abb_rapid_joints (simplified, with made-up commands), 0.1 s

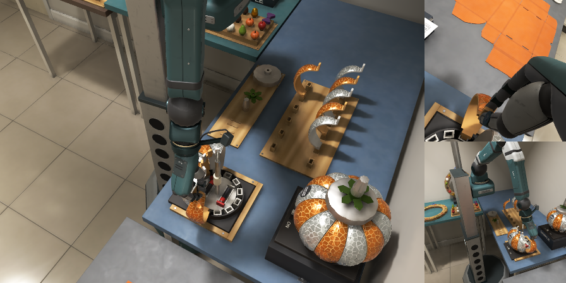R joints 74 50 112 -2 31, 220 -460 195, 24 29 -93, -16 -93 -33, 0, tips 16 39 124, 17 55 125, 6 45 63. Torso joints 935. Base. Camera 419 -863 978, -23 56 -79, 92 38 0
MoveAbsJ [74.4,50.0,112.5,-2.3,30.7], v10, fine, tool0;
g_MoveTo 0.0;
Set_thumb [16.0,39.0,123.6];
Set_index [17.0,55.0,125.2];
Set_middle [6.4,45.2,62.5];
Set_torso [935.5];
Set_base [0.0,0.0,0.0];

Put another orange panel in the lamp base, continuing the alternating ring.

MoveAbsJ [74.0,49.0,115.4,-4.3,31.1], v150, fine, tool0;
Set_thumb [16.7,47.1,120.8];
Set_index [18.4,44.8,121.3];
Set_middle [6.4,45.2,62.4];
